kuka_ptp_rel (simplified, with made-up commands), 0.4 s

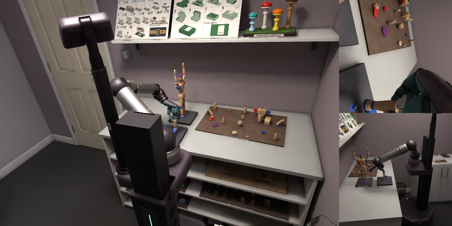R joints -68 57 -58 90 4 81 68, 433 111 119, -52 -22 -82, 38 -93 1, 6, tips 12 32 123, 15 62 125, 7 45 62, -10 43 56, -22 41 51. Torso joints 645. Base. Camera -644 -398 859, 77 39 -50, 39 -91 -10

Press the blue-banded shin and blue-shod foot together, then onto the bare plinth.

PTP_REL {A1 -0.36, A2 0.40, A3 0.20, A4 -0.04, A5 0.20, A6 0.29, A7 0.75}
GRIP(0.0)
